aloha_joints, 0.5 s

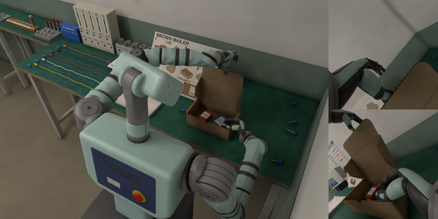R joints 17 12 4 98 92 -65 39, 518 -123 88, 2 97 -24, 100 -2 0, 6, tips 13 30 104, 18 48 105, 3 48 106. L joints 106 27 -83 69 60 -62 90, 687 -62 289, 43 -10 -90, -87 21 -44, 55, tips 13 -5 104, 18 -73 106, 3 -73 105. Torso joints 236. Base. Camera -354 -361 1037, 60 40 -70, 51 -86 -5
[1.844, 0.473, -1.441, 1.208, 1.042, -1.074, 1.570, 0.69, 0.013, -0.005, 0.104, 0.018, -0.073, 0.106, 0.003, -0.073, 0.105, 0.291, 0.211, 0.073, 1.715, 1.611, -1.135, 0.680, 0.07, 0.013, 0.030, 0.104, 0.018, 0.048, 0.105, 0.003, 0.048, 0.106, 0.236, 0.000, 0.000, 0.000]

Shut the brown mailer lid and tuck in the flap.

[1.876, 0.577, -1.462, 1.575, 1.202, -1.338, 1.813, 0.70, 0.013, -0.005, 0.104, 0.018, -0.073, 0.106, 0.003, -0.073, 0.105, 0.291, 0.232, 0.053, 1.712, 1.617, -1.109, 0.681, 0.08, 0.013, 0.030, 0.104, 0.018, 0.048, 0.105, 0.003, 0.048, 0.106, 0.236, 0.000, 0.000, 0.000]
